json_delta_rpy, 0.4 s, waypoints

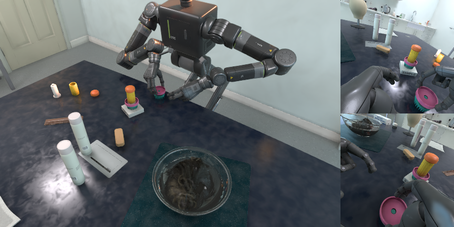R 346 60 56, -6 33 -94, 99 16 0, 61, tips 15 9 124, 23 85 126, 6 85 125, -10 43 56, -22 42 51. L 343 174 82, 2 -79 -61, -100 0 -3, 76, tips 15 -1 125, 23 -92 125, 7 -93 125, -10 -40 66, -21 -39 60. Base. Camera 1103 758 765, -59 -48 -65, -64 77 1

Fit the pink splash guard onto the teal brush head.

{"right": {"position": {"x": -0.8, "y": -0.4, "z": -10.7}, "grip": 0.48, "thumb": {"thumb_x": 0.4, "thumb_y": 14.8, "thumb_z": -1.0}, "index": {"index_x": -0.8, "index_y": -7.3, "index_z": -0.2}, "middle": {"middle_x": 0.0, "middle_y": -8.5, "middle_z": -1.0}, "ring": {"ring_x": -0.1, "ring_y": 0.2, "ring_z": -0.1}, "little": {"little_x": 0.3, "little_y": 0.0, "little_z": -0.1}}, "left": {"position": {"x": 0.1, "y": 0.0, "z": -0.1}, "rotation": {"roll": 0.1, "pitch": 0.0, "yaw": 0.0}, "thumb": {"thumb_x": 0.1, "thumb_y": 0.2, "thumb_z": 0.0}, "index": {"index_x": 0.0, "index_y": -0.2, "index_z": 0.0}, "middle": {"middle_x": 0.1, "middle_y": -0.2, "middle_z": 0.0}, "ring": {"ring_x": 0.0, "ring_y": 0.0, "ring_z": 0.1}, "little": {"little_x": 0.2, "little_y": 0.0, "little_z": 0.1}}, "base": {"forward": 0.0, "left": 0.1, "turn_left": 0.0}}
